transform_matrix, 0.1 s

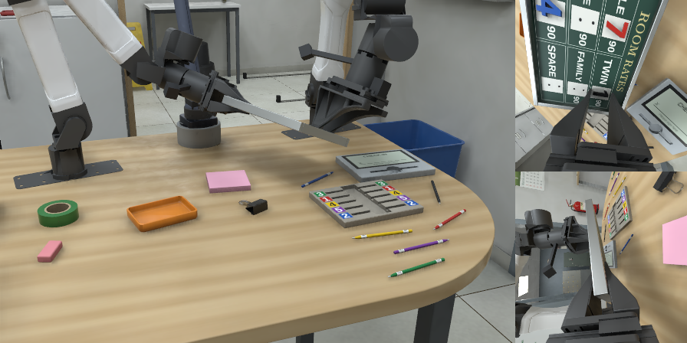R 223 7 135, 71 65 -28, 3 -43 -90, 13. L 322 113 112, -1 -41 -91, -25 88 -39, 33. Camera 1079 -422 401, -82 43 -38, 47 88 0
right matrix: 0.706 0.028 0.708 0.223 -0.632 -0.425 0.647 0.007 0.319 -0.905 -0.283 0.135; gripper: 0.013
left matrix: -0.967 -0.254 -0.014 0.322 -0.227 0.885 -0.407 0.113 0.115 -0.390 -0.913 0.112; gripper: 0.033

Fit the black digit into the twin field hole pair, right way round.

right matrix: 0.706 0.028 0.708 0.223 -0.633 -0.425 0.648 0.007 0.319 -0.905 -0.282 0.135; gripper: 0.003
left matrix: -0.966 -0.259 -0.020 0.321 -0.229 0.885 -0.404 0.114 0.122 -0.386 -0.914 0.115
